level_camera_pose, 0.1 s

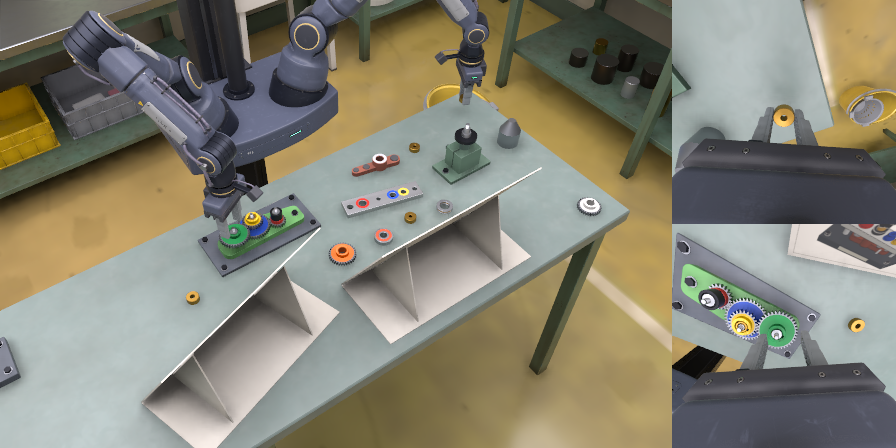R -276 1133 995, -1 100 0, -39 0 -92, 47. L 339 1184 1515, 0 100 0, -10 0 100, 29. Base. Camera 2091, -2 75 66, 100 3 0
R431783499499600500461500408047 L585796629500600500490500600029 B500500500

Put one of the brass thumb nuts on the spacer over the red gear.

R433779486499600500451500413047 L574791619500600500478500598000
